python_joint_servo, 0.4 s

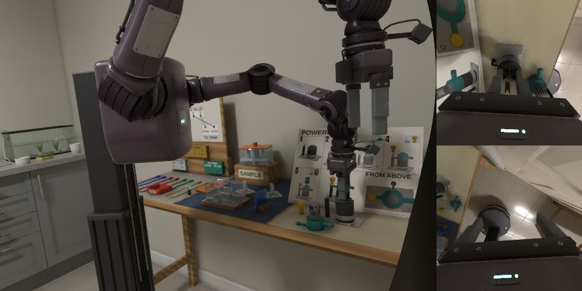R joints -41 146 44 84 -82 40 126, 535 -289 346, 0 0 -100, 0 -100 0, 110. L joints 97 6 -124 59 -64 22 113, 597 81 88, 0 1 -100, -54 -84 -1, 25. Torso joints 747. Base. Camera 342 -845 412, -13 98 -15, 99 12 -10
right.servo_j([-0.708, 2.547, 0.761, 1.463, -1.425, 0.699, 2.201])
right.gripper.move(0.110)
left.servo_j([1.699, 0.108, -2.160, 1.032, -1.125, 0.389, 1.977])
left.gripper.move(0.025)
torso.move(0.747)
base.move(0.000, 0.000, 0.000)

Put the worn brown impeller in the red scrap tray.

left.servo_j([1.714, 0.112, -2.152, 1.043, -1.139, 0.392, 1.977])
left.gripper.move(0.020)
